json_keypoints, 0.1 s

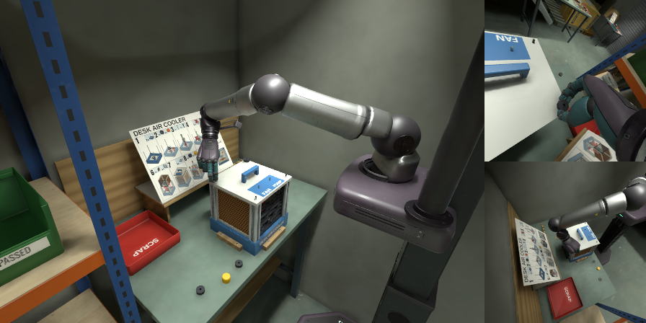R 575 176 252, 0 -1 -100, -62 79 -1, 19, tips 14 28 124, 23 62 126, 7 63 125, -10 43 56, -22 42 51. Base. Camera -19 760 735, 55 -70 -46, -78 -62 1
{"arm": {"points": [575.1, 177.4, 371.8, 587.4, 160.8, 251.9, 563.2, 191.7, 251.6], "thumb": [13.6, 28.2, 124.2], "index": [23.5, 61.6, 125.5], "middle": [6.7, 63.4, 125.0], "ring": [-10.0, 42.5, 55.9], "little": [-21.9, 41.7, 51.1]}, "base": [0.0, 0.0, 0.000]}

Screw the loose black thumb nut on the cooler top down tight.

{"arm": {"points": [575.6, 175.8, 373.0, 575.4, 163.3, 253.0, 575.8, 187.7, 252.9], "thumb": [17.8, 47.0, 118.4], "index": [22.2, 53.1, 122.9], "middle": [6.0, 55.2, 122.1], "ring": [-10.5, 42.0, 56.0], "little": [-21.5, 41.7, 51.0]}}
